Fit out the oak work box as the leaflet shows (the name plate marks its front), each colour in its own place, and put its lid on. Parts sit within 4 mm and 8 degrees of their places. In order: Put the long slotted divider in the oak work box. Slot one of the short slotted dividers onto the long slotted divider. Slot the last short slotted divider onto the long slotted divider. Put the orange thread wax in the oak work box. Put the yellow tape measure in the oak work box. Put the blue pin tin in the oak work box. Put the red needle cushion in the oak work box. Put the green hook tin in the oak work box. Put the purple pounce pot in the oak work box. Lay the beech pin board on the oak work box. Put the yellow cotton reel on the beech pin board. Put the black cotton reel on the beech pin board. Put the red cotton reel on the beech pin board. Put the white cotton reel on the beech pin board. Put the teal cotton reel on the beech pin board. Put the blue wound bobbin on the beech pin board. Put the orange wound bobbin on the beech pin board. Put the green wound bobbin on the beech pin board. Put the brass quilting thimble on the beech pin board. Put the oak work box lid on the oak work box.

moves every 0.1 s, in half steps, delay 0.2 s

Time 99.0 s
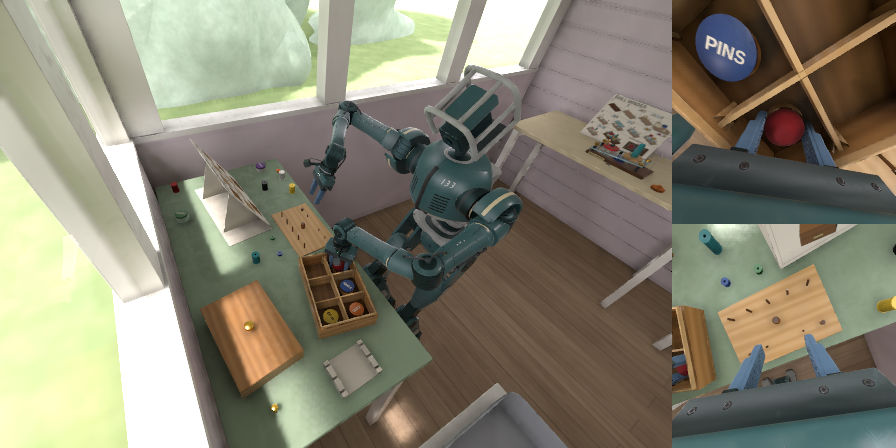C544 R494705491465593486464500593056e525648573 L522739428500600499411500545048e578672379

L500500500500500500510
L500500500500500500508
hold
hold
L500492500
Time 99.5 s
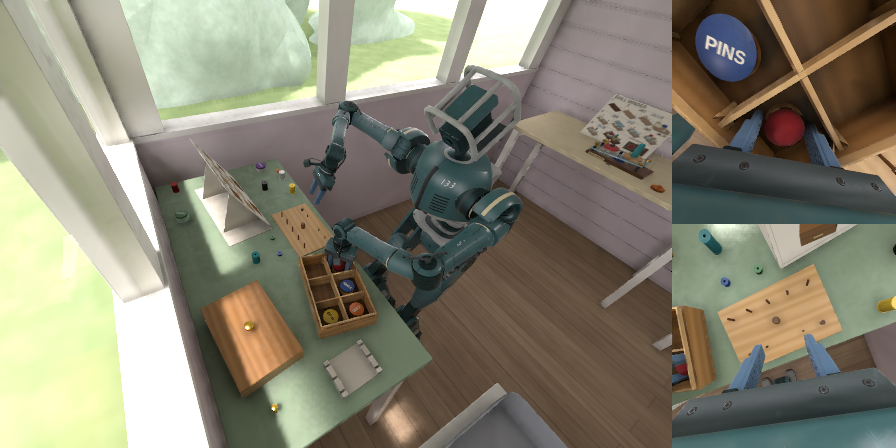C544 R494705491465593486464500593056e525648573 L522739428500600499411500545057e578672379

L498474499
L498452499
L500436500
L501436498500500500510
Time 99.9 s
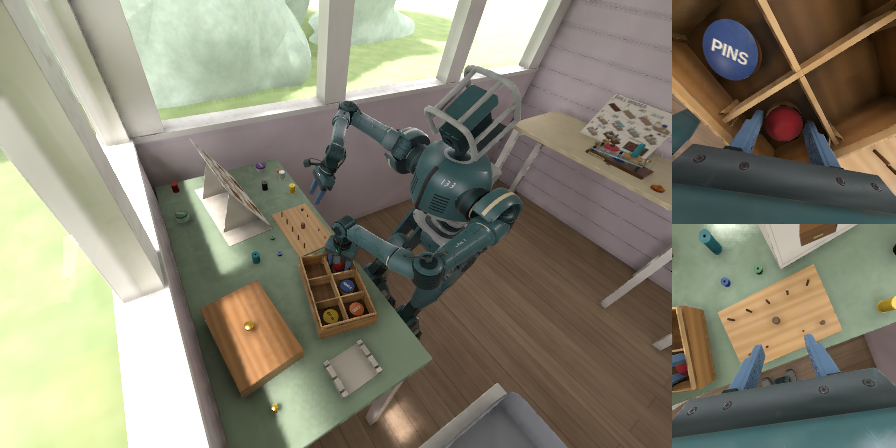C544 R494705491465593486464500593056e525648573 L522735428500600499411500545056e578671379

L501452498497504501500
L501468491495510504500
L503474479492518507500
L506476462488524512500
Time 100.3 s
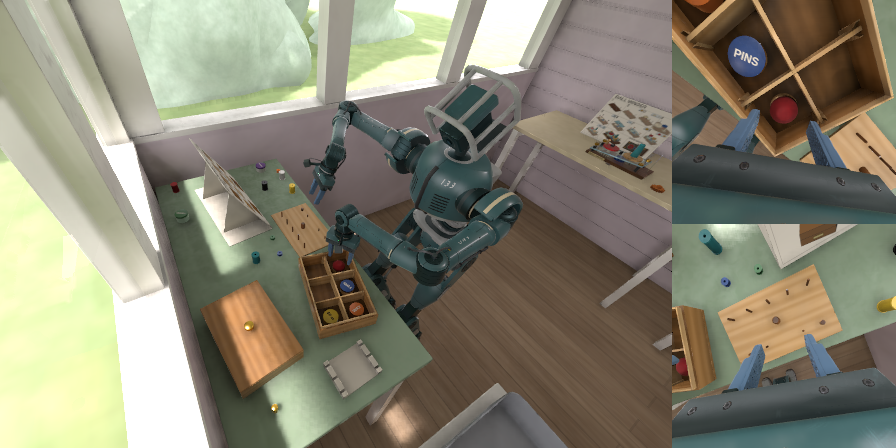C544 R494705491465593486464500593056e525648573 L522723427499600498412500547066e578664378

L508480451486528515500
L510482443486530515500
L511486442486532515500
L510486439486532515500
